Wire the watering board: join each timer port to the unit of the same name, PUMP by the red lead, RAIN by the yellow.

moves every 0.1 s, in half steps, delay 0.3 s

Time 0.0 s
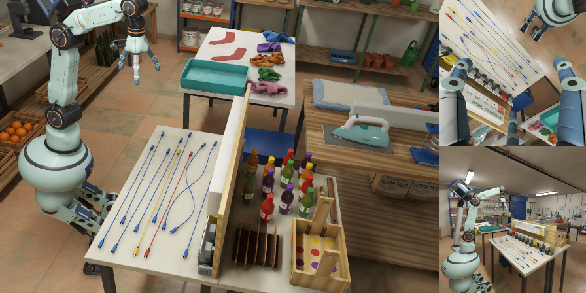C537 R433666580500600500491500600142t500418647i571541647m429541647e361644605

hold
Rt500508503i497498502m503498502
Rt500537510i482492507m517490507
Rt500569507i462482510m536479510
Rt500592490i451476507m547472508
Rt500581476i455477502m542475503
Rt500548478i472485499
Ri494497500m509494499
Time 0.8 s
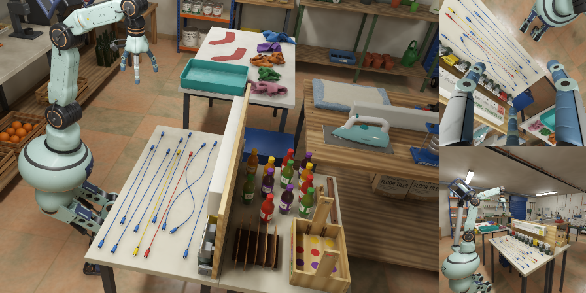C537 R433666580500600500491500600105t500451656i557534653m443533653e361644605

Rt500505496i497499499
Rt500493505i495496492m509495491
Rt500479512i491492474m507497474
Rt500474512i499495459m502500457
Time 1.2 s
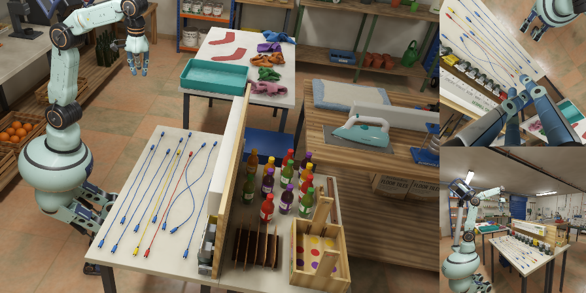C537 R433666580500600500491500600030t500528634i516514656m482510656e361644605

Rt500479508i506500463m496503463
Ri506504473m495505476
Rt500490504i501503486m499503488
Rt500496501i503502495m497502495
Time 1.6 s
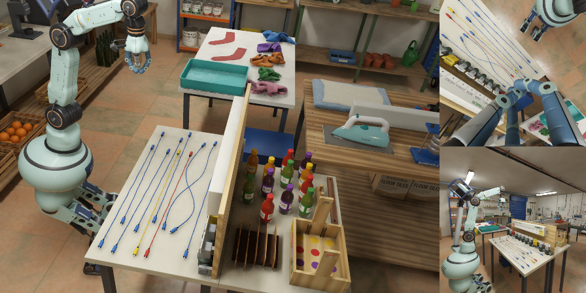C537 R433666580500600500491500600010t500519640i508506642m492504641e361644605

hold
B501498496
B502491485
B504483472
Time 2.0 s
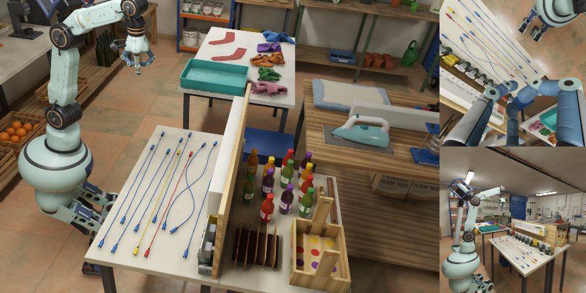C537 R433666580500600500491500600008t500502646i515508609m485508610e361644605

B506476460
B507472452
B507470448
B507471450
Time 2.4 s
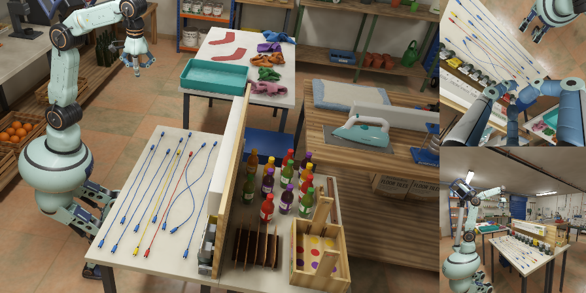C537 R433665574501600499495501600009t500500647i517509608m484509608e362644601

B506474455
B505479464
B503487478
B501495492
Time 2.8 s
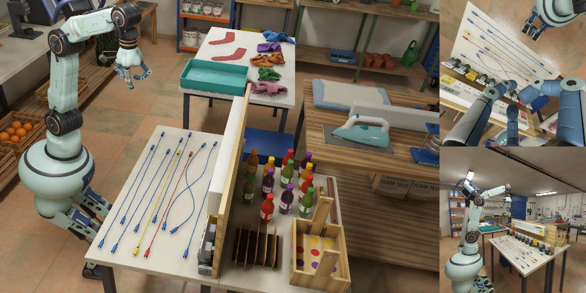C537 R431666552500600500509500600009t500500647i517509608m484509608e365644587

hold
hold
hold
hold
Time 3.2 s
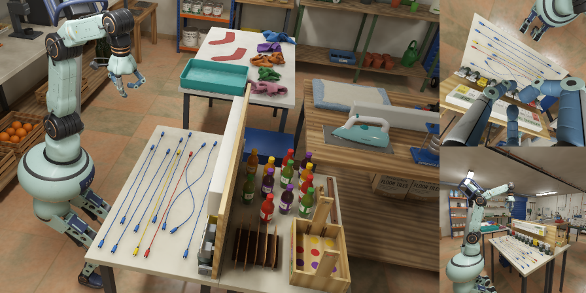C537 R428666536500600500518500598009t500500647i517509608m484509608e366644580

hold
hold
hold
R500508500e500506500
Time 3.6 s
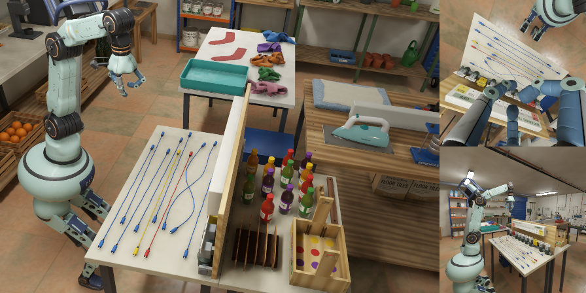C537 R428666537500600499518500598009t500500647i517509608m484509608e366644580

R500518500e500518500
R500530500e502530501
R500540500e501538502
R500548500e499540504
R500554500e498540506
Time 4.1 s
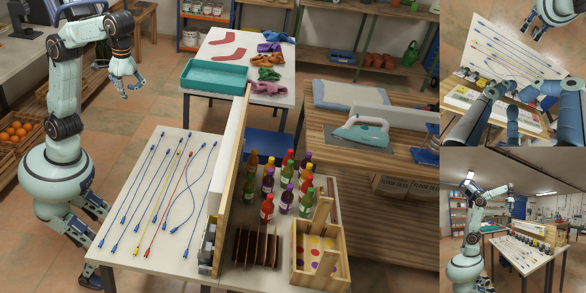C537 R429669537500600499518501598009t500500647i517509608m484509608e366646580

R502548501e501540504
R502542501e503540503
R500540500e503540503
R501542498e505542504
